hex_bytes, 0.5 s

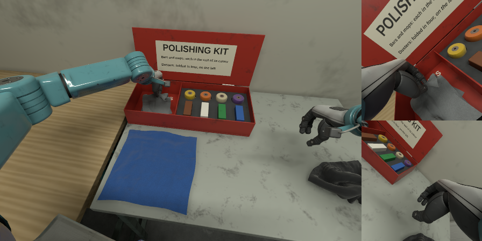R 361 405 297, 0 100 0, 10 0 99, 27, tips 15 26 124, 21 68 126, 4 68 125. L -94 473 560, 0 100 4, -14 4 -99, 0, tips 14 -43 122, 21 -57 125, 4 -59 124. Base. Head 20 49. Camera 1357, 0 75 66, 100 0 0

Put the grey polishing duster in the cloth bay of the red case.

800800800800800800B8A80080080080080080080080080080573C8FD86E7EE803FFF800800800800800800800800800800800800800800
